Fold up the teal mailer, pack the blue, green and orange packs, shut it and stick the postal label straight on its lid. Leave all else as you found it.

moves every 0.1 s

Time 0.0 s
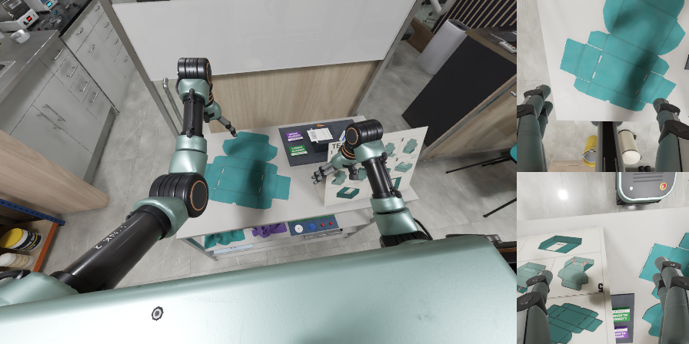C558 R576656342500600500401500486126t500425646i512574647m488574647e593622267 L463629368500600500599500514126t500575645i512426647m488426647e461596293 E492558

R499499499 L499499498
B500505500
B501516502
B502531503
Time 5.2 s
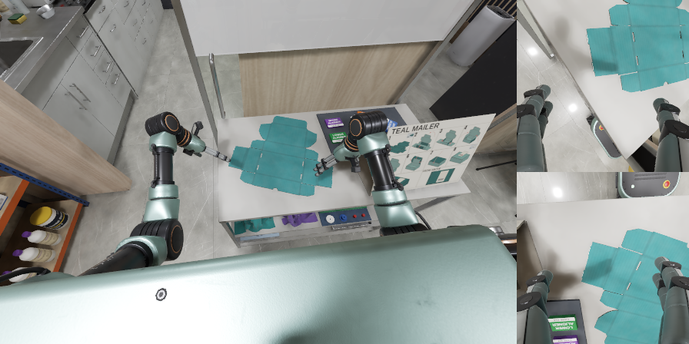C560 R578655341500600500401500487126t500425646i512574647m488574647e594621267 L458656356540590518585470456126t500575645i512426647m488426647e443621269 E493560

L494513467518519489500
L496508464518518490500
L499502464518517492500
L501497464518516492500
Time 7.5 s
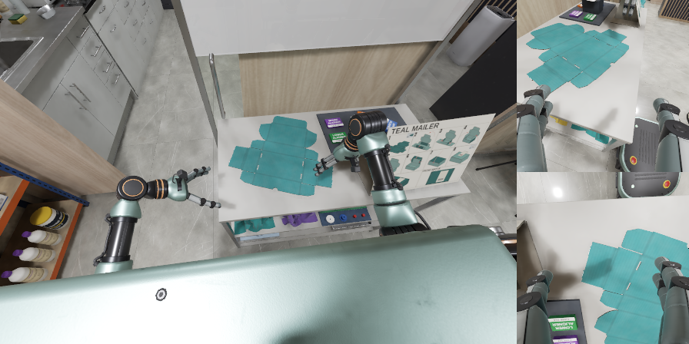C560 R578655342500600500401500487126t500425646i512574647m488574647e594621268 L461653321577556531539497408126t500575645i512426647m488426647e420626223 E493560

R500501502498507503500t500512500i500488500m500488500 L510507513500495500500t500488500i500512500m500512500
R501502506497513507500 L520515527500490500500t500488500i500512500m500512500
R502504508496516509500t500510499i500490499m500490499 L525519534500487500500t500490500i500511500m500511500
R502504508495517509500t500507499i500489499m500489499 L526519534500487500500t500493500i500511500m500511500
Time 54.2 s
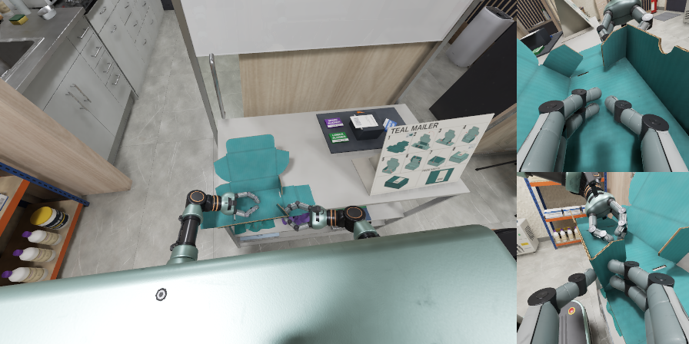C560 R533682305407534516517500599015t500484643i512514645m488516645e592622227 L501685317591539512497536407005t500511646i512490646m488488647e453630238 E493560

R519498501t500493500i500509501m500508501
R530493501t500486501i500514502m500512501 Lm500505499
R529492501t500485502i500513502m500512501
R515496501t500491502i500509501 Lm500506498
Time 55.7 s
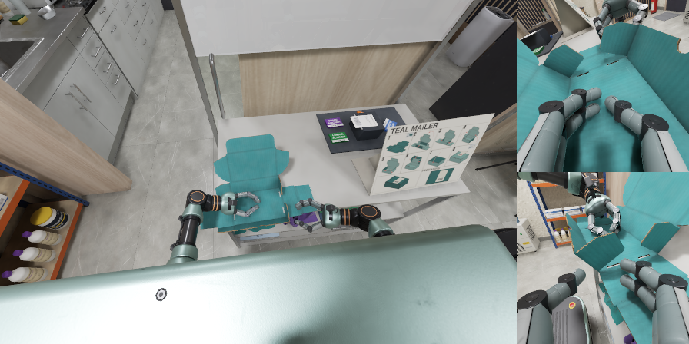C560 R543679305407534516517500599044t500469645i512530647m488530646e601618228 L501685317591539512497536407004t500511646i512490646m488489647e453630238 E493560

R498503512499499498500
R496506521499498496500 Lm500508498
R496510517
R499513507 L500505497
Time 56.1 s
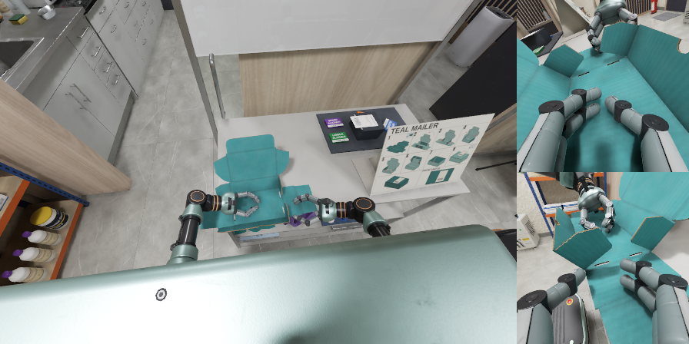C560 R542682311408537514515500599044t500469645i512530647m488530646e598621234 L501685317591539512497536407004t500511646i512490646m488490647e453630238 E493560

R500512500 L499496497
R500509499 L495487496t500504500i500496500m500503498
R500509497m500502501 L480485497499499500500t500512499i500487500m500490499
L463490495498498499500t500520499i500480500m500477501
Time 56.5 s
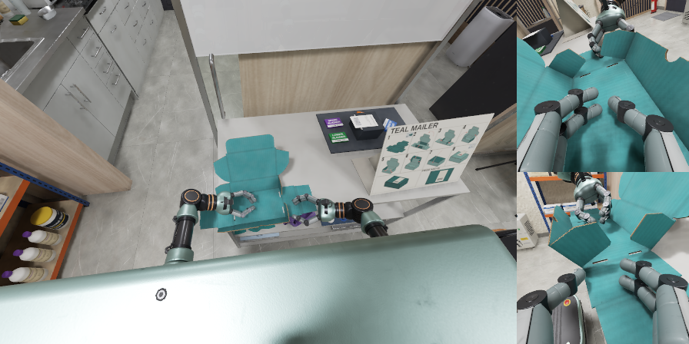C560 R542684312408536514515498599043t500469645i512530647m488528645e596622236 L497682316591540512497534406009t500515646i512486646m488492645e451630235 E493560

Rm500503502 L453494494498498499500t500519500i500481501m500475502
L452496495498498499500i500487500
Rm500503502 L452496495498497499500
Rm500504503 L452497495497496498500
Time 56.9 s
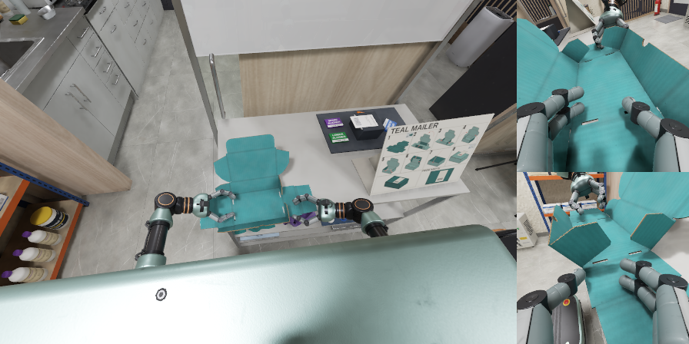C560 R542684312408536515515497599043t500469645i512530647m488528645e597622235 L474679313591540515502531405049t500534646i512468646m488468647e436630231 E493560

L451497495497495498500
Rm500505503 L453498497496494498500
R500508498 L456498503494493497500
L463498511493491496500
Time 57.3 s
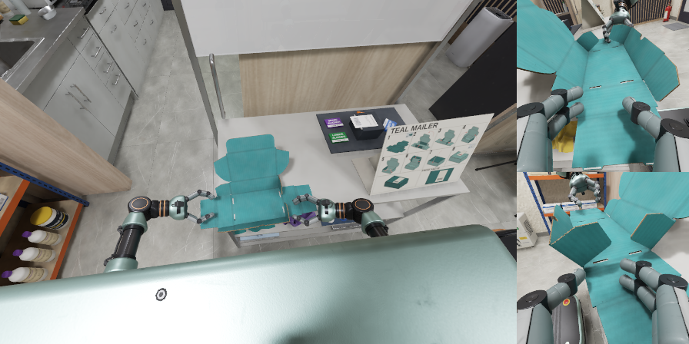C560 R543684312408536515515497599043t500469645i512530647m488529646e597622236 L455678313590537521512523404049t500534646i512467646m488468647e420627229 E493560

Rm500505502 L474497524492488496500
L483497535491487495500
Rm500506503 L491501541491487495500
L494506545491488496500
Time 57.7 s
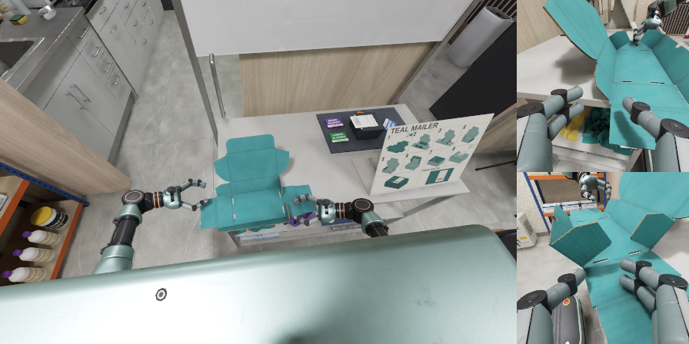C560 R543684312408536515515497599043t500469645i512530647m488528646e597622235 L448678328588534533532509406050t500534646i512467646m488468647e417625238 E493560

Rm500507503 L497509547492489497500
L501511546493490497500
L515511533496493498500
Rm500508502 L526510519498497500500
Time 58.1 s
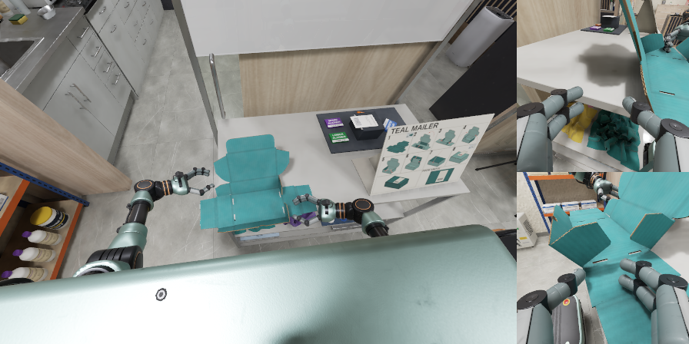C560 R543684311408536515515497599043t500469645i512530647m488528647e597622235 L451682344585533540543500410050t500534646i512467646m488468647e422624254 E493560

L520506508
Rm500509502
Rm500509502 L500500500
Rm500509502
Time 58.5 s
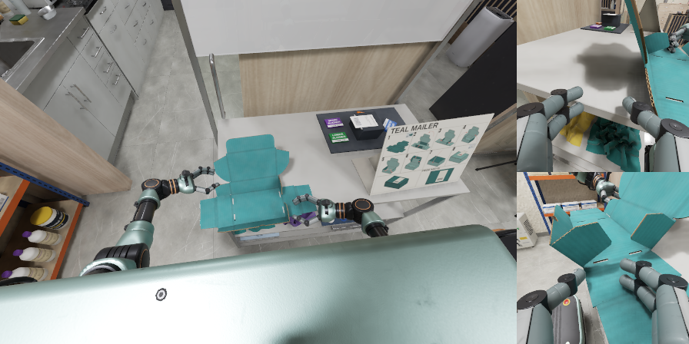C560 R542684312408536515515497599043t500469645i512530647m488529646e597622235 L454683345585534540543500410050t500534646i512467646m488468647e425624256 E493560

Rm500509502
hold
Rm500510502 L500501501
L500502502
hold
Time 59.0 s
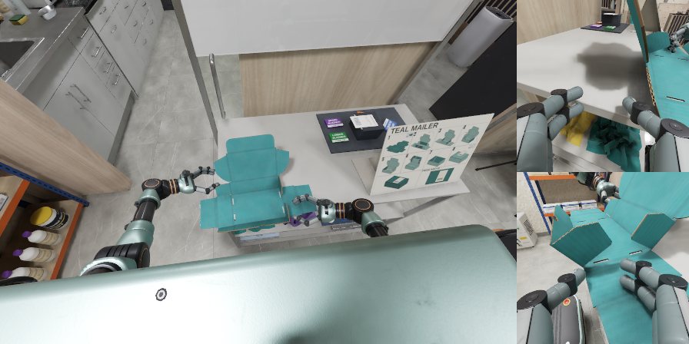C560 R542684311408536515515497599043t500469645i512530647m488529646e597622235 L454684346585534541543500410050t500534646i512467646m488468647e425624257 E493560

hold
hold
Rm500510503 L507495490500506500500
L514491480500513500500
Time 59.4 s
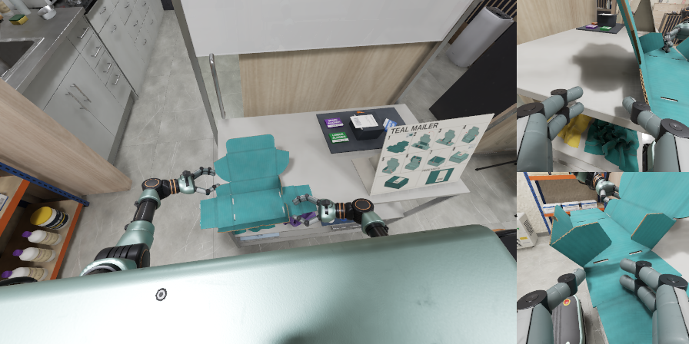C560 R542684311408536515515497599043t500469645i512530647m488529646e597622235 L457682342587534535537500407049t500534646i512467646m488468647e425624256 E493560

Rm500511503 L518492476499517500500
L521494480499518500500
L527495486500518500500
L530495492500516499500t500498500i500503500m500502500
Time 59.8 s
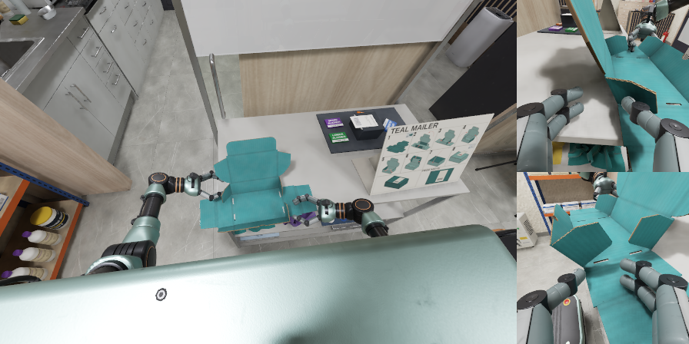C560 R543684311408536515515497599043t500469645i512530647m488529646e597622235 L467680334593534512513500401048t500533645i512467646m488468647e428624258 E493560

L523497495500509500500t500497499m500503499
L514500495500502500500t500492498i500506499m500507498
Rm500512503 L510502493500498500500t500486497i500511498m500512498
L509502494500497500500t500486497i500512498m500512498
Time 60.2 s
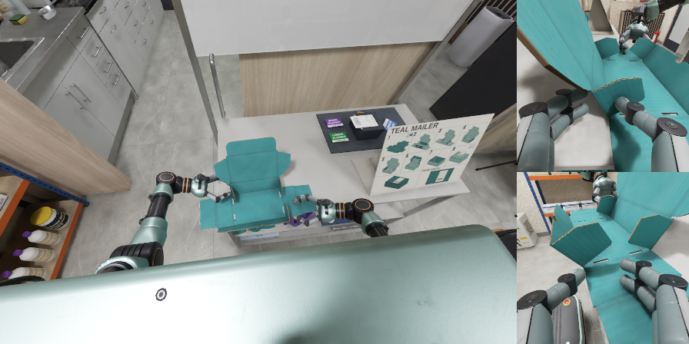C560 R542684311408536515515497599043t500469645i512530647m488529647e597622235 L473679331594534509509500400029t500522643i512475645m488476645e432625257 E493560

L508502495500495500500t500484496i500514497m500514497
Rm500512502 L506503496500493500500t500492498i500509498m500508498
L506504495499492500500t500496500i500506499m500504500
L506503495499492499500i500504500m500501501
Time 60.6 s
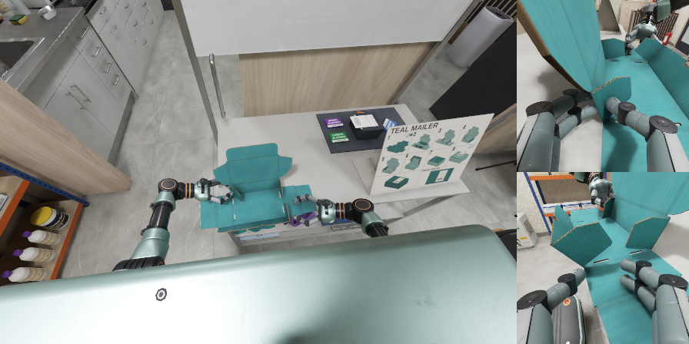C560 R542684311408536515515497599044t500469645i512530647m488530647e597622235 L475681330592534518519500402012t500512641i512482644m488486644e435628249 E493560

L506504495500492499500t500502502i500503501
L506504495500493500500t500501502
L507503497500494500500
L508502500500496500500t500499500i500504499m500503500
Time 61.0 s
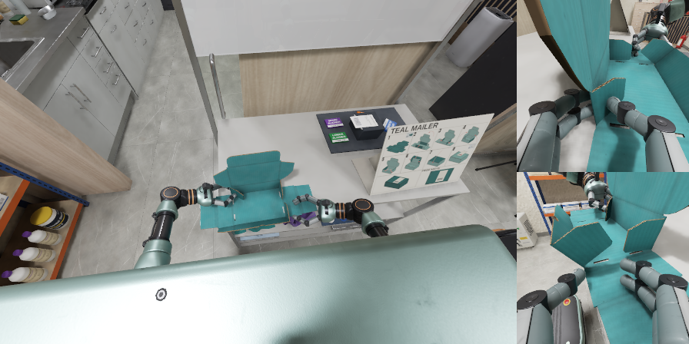C560 R543684311408536515515497599044t500469645i512530647m488530646e597622235 L478682328590534527529500404013t500513643i512482646m488484645e437630242 E493560

L508502502500497500500t500496498i500505498m500506498
L508502502500498500500t500494497i500507497m500508497
L508502502500498500500t500491496i500509497m500511496
L507501503500498500500t500491496i500510497m500512496
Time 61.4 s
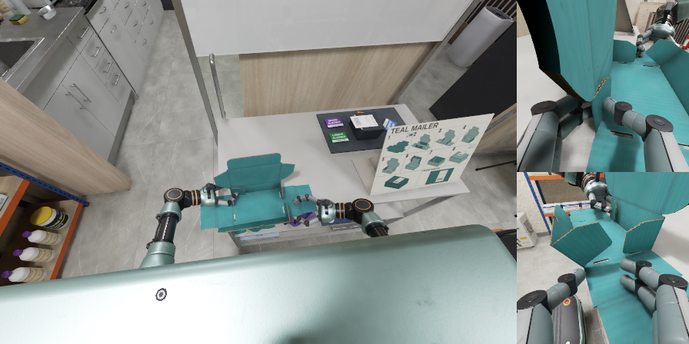C560 R543684311408536515515497599044t500469645i512530647m488530646e597622235 L480682329589534530532500405004t500508640i512487644m488487644e439630240 E493560

L506501503499498500500t500492496i500509497m500512496
Rm500512503 L506500503t500490496i500511497m500514495
L506500502500499499500
Lm500514495
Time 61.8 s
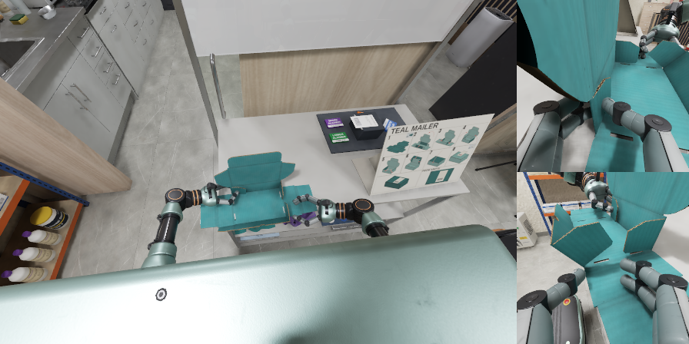C560 R543684311408536515515497599044t500469645i512530647m488530646e598622235 L481682330588534532534500406001t500506640i512488644m488489644e440630240 E493560

L506501501t500490496i500512496m500515495
Lm500516494
L505501501t500492497i500511496m500514495
L503501500t500493498i500510497m500513495
L501501499t500496499i500505499m500507498
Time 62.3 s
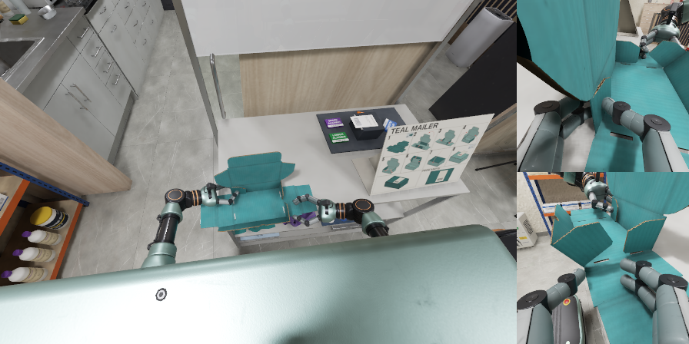C560 R543684311408536515515497599044t500469645i512530647m488530646e598622235 L481682330588534532534500406001t500506641i512488645m488489644e440630240 E493560

L500501498t500500499i500501500m500501500
L499500498t500501499i500499499m500499499
L497500498i500499499m500500499
L492501498i500501499
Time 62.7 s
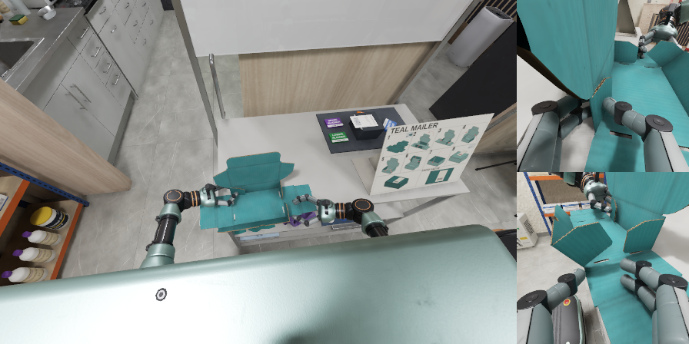C560 R542684311408536515515497599044t500469645i512530647m488530647e597622235 L479682329589533532534500406005t500508641i512485645m488486645e439630239 E493560

L485501497t500501500i500500499m500500499
L480500497t500502500i500499500m500499500
L477500497m500499500
L473500495t500512502i500492500m500491501
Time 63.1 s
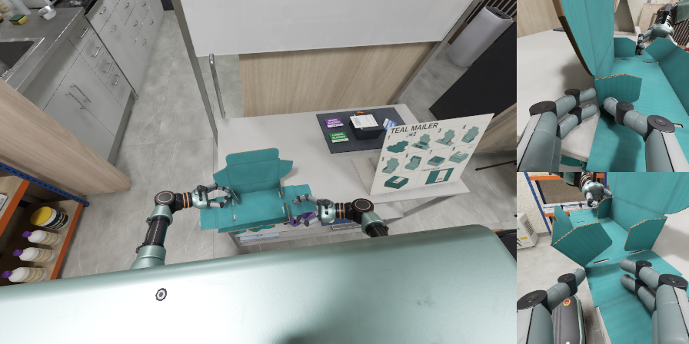C560 R542684311408536515515497599044t500469645i512530647m488530647e597622235 L471682327589534532534500406009t500510641i512483645m488485645e434630238 E493560

L467498489500499500500t500519504i500484501m500485502
Rm500511502 L472498478500496500500t500519504i500486501m500485502
L484499464500493500500t500513503
L494501455500491500500
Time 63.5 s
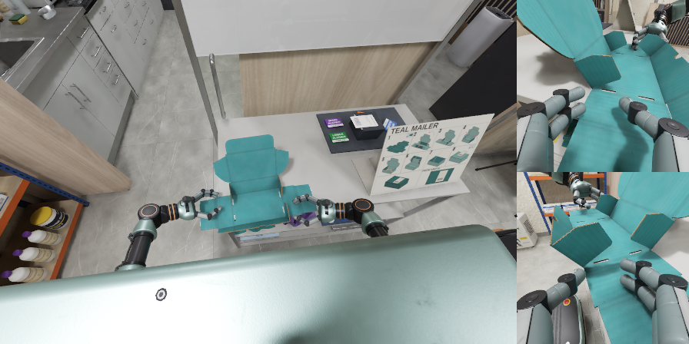C560 R543684311408536515515497599044t500469645i512530647m488530647e597622235 L461681317587534537539500408042t500529645i512470646m488471647e426628226 E493560

L497501452500490500500m500498500
L497501453500490500500t500502500
L497501452500490499500m500499500
L499501454500491499500
